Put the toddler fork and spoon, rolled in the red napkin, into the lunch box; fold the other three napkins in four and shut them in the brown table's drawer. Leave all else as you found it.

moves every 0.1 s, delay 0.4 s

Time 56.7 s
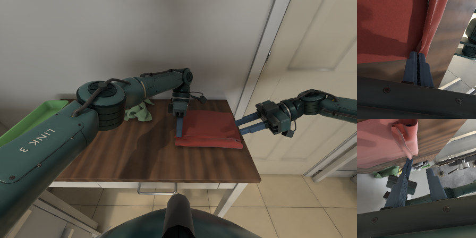C542 R550584335409541495502492400038e626538271 L501603339495582443493443418002e460544311 E500542

R496502499503504516500
R496503499504504515500
R496509499502503509500
R496515499
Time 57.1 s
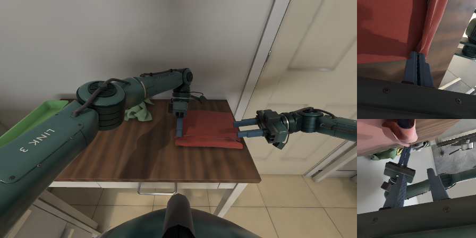C542 R547584334402518504496497400041e627544268 L501603339495582443493443418002e460544311 E500542

R496516499
R497515499500500500500
R499510500
hold
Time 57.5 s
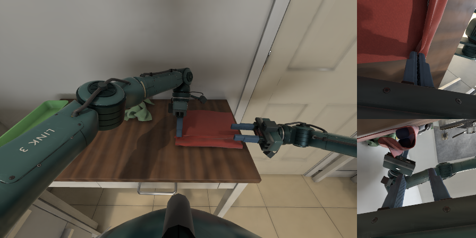C542 R546587333400500509491500400041e627550268 L501603339495582443493443418002e460544311 E500542

hold
hold
hold
R500502500
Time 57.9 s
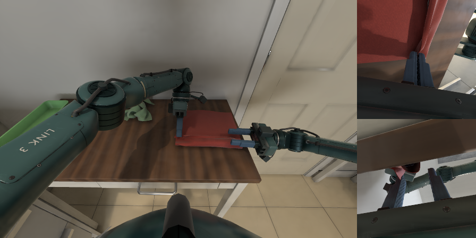C542 R545593333400500509491500400041e625553270 L501603339495582443493443418002e460544311 E500542

R500504501500500500503
R500505502
R500505502
R500505501
R500505501500500500503
R500505502
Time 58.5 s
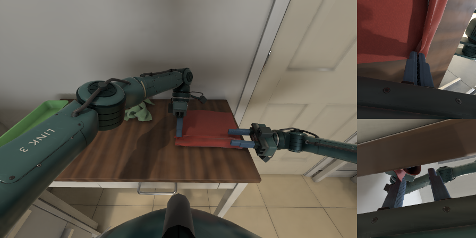C542 R545593333400500509491500400044e625553270 L501603339495582443493443418002e460544311 E500542

R500505502
R500505501
R500506501
R500506501
